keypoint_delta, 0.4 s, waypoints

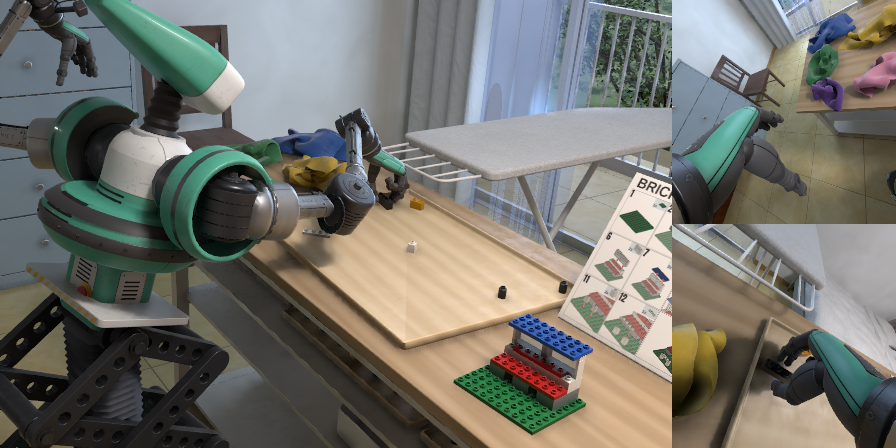R 155 692 1826, -1 100 1, 94 0 35, 31, tips 15 24 124, 24 70 125, 6 70 125, -10 40 66, -21 39 60. L -570 430 1816, -2 100 -1, -35 -2 -94, 96, tips 15 12 123, 21 -106 124, 4 -106 125, -13 -107 122, -28 -104 102. Base. Camera 719, 2 39 92, 100 -5 0

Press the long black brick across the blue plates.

R500499499507501503492501498t500504500i500496500m500495500r499500500l500500500 L500500500 B500500500
